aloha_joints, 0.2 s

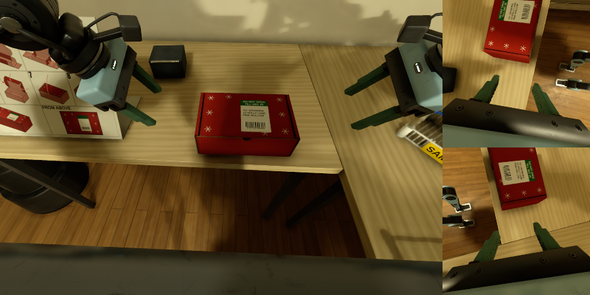R joints 135 68 -92 117 -77 71 -43, 493 -260 981, 25 37 -90, 97 -2 26, 70. L joints 140 54 -99 120 -80 64 -27, 489 160 977, 24 -38 -89, -97 0 -26, 70. Torso joints 354. Base. Head 2 56. Camera 203 3 1243, 56 2 -83, 4 -100 0
[2.444, 0.941, -1.720, 2.086, -1.403, 1.121, -0.476, 0.63, 2.364, 1.184, -1.612, 2.040, -1.344, 1.246, -0.742, 0.64, 0.354, 0.000, 0.000, 0.000, 0.039, 0.971]

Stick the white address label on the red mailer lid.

[2.472, 0.955, -1.732, 2.088, -1.403, 1.153, -0.486, 0.63, 2.383, 1.203, -1.607, 2.062, -1.360, 1.281, -0.740, 0.64, 0.352, 0.000, 0.000, 0.000, 0.039, 0.971]
